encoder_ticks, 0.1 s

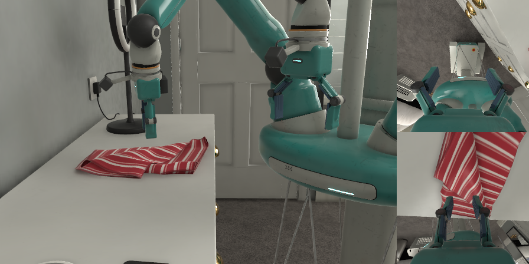R joints 6 26 105 -35 58 44, 450 -314 905, -11 -14 -98, -45 -87 18, 42. L joints -28 21 115 -21 56 42, 394 71 972, 0 0 -100, 0 -100 0, 96. Torso joints 512. Camera 951 408 1127, -65 -71 -26, -73 68 -1
2115,2342,3245,1655,2706,2547,42,1728,2288,3354,1804,2683,2526,96,512

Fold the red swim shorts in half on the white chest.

2088,2392,3183,1623,2723,2492,43,1728,2288,3354,1805,2683,2525,96,512
